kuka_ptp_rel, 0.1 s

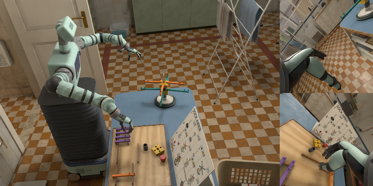R joints 2 123 -22 102 94 -33 53, 442 -571 172, -4 -11 -99, 94 -35 0, 20, tips 13 23 104, 20 55 105, 5 56 105. L joints 49 65 -33 122 80 -101 88, 505 241 150, 0 0 -100, -100 0 0, 81, tips 13 10 103, 18 -89 104, 3 -90 105. Torso joints 224. Base. Camera 582 -1642 1256, -3 79 -61, 99 -4 -10

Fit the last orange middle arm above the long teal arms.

R: PTP_REL {A1 -0.01, A2 -0.08, A3 0.01, A4 -0.08, A5 0.05, A6 -0.01, A7 -0.11}
L: PTP_REL {A1 0.07, A2 -0.04, A3 -0.05, A4 0.01, A5 0.01, A6 -0.08, A7 0.07}
